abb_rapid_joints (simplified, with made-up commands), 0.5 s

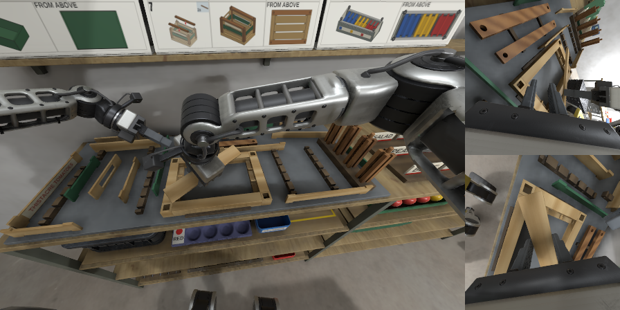R joints 97 3 -97 103 -101 70 -35, 366 121 101, 22 25 -94, 62 71 34, 39. L joints 103 64 -118 88 -28 62 -34, 466 236 120, 3 -79 -61, -55 -52 65, 23. Torso joints 408. Base. Camera 121 7 424, 71 6 -70, 8 -100 0
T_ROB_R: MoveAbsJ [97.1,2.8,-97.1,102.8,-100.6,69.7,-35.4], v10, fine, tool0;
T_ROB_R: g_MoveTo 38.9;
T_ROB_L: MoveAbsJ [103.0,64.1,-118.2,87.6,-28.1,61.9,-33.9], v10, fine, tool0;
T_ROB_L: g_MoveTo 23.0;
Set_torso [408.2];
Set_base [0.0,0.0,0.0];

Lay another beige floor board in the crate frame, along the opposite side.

T_ROB_R: MoveAbsJ [96.5,-3.2,-97.0,92.0,-90.3,79.3,-27.4], v100, fine, tool0;
T_ROB_R: g_MoveTo 29.0;
T_ROB_L: MoveAbsJ [99.6,61.4,-114.3,70.6,-34.9,73.0,-57.2], v200, fine, tool0;
